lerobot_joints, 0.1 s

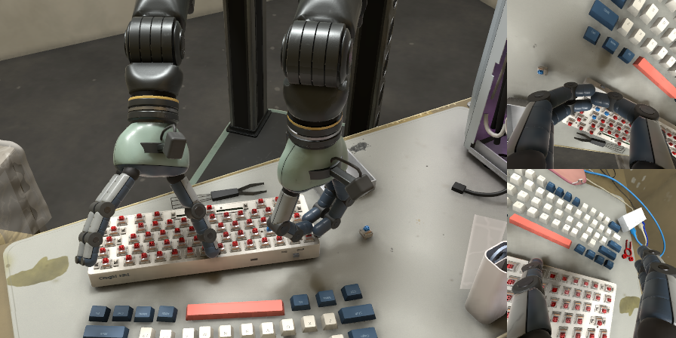R joints -20 79 190 -2 -33 57, 779 87 73, 68 23 -70, 64 -65 41, 126, tips 0 -82 143, 12 74 147, -12 74 147. L joints 7 83 189 -2 -79 141, 666 249 45, 6 4 -100, 84 -55 3, 0, tips 0 8 128, 12 -3 130, -12 -6 129. Torso joints 596. Camera 1132 362 576, -69 -28 -66, -35 93 -2
{"right_j1.pos": -19.7, "right_j2.pos": 78.8, "right_j3.pos": 190.4, "right_j4.pos": -1.5, "right_j5.pos": -33.3, "right_j6.pos": 57.3, "right_grip.pos": 100, "right_thumb_x.pos": 0.0, "right_thumb_y.pos": -81.7, "right_thumb_z.pos": 142.9, "right_index_x.pos": 11.5, "right_index_y.pos": 73.7, "right_index_z.pos": 146.7, "right_middle_x.pos": -11.5, "right_middle_y.pos": 73.7, "right_middle_z.pos": 146.7, "left_j1.pos": 6.6, "left_j2.pos": 83.1, "left_j3.pos": 188.9, "left_j4.pos": -1.7, "left_j5.pos": -79.4, "left_j6.pos": 140.6, "left_grip.pos": 0, "left_thumb_x.pos": 0.0, "left_thumb_y.pos": 7.7, "left_thumb_z.pos": 128.0, "left_index_x.pos": 11.5, "left_index_y.pos": -3.4, "left_index_z.pos": 129.8, "left_middle_x.pos": -11.5, "left_middle_y.pos": -5.7, "left_middle_z.pos": 129.4, "t1.pos": 596.4}

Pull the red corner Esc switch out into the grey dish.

{"right_j1.pos": -19.8, "right_j2.pos": 78.7, "right_j3.pos": 189.9, "right_j4.pos": -1.5, "right_j5.pos": -33.4, "right_j6.pos": 56.9, "right_grip.pos": 100, "right_thumb_x.pos": 0.0, "right_thumb_y.pos": -84.2, "right_thumb_z.pos": 140.9, "right_index_x.pos": 11.5, "right_index_y.pos": 73.6, "right_index_z.pos": 146.8, "right_middle_x.pos": -11.5, "right_middle_y.pos": 73.6, "right_middle_z.pos": 146.7, "left_j1.pos": 6.7, "left_j2.pos": 83.0, "left_j3.pos": 186.3, "left_j4.pos": -1.7, "left_j5.pos": -79.3, "left_j6.pos": 141.0, "left_grip.pos": 14, "left_thumb_x.pos": 0.0, "left_thumb_y.pos": 18.5, "left_thumb_z.pos": 130.1, "left_index_x.pos": 11.5, "left_index_y.pos": -17.3, "left_index_z.pos": 130.8, "left_middle_x.pos": -11.5, "left_middle_y.pos": -17.0, "left_middle_z.pos": 130.3, "t1.pos": 596.2}
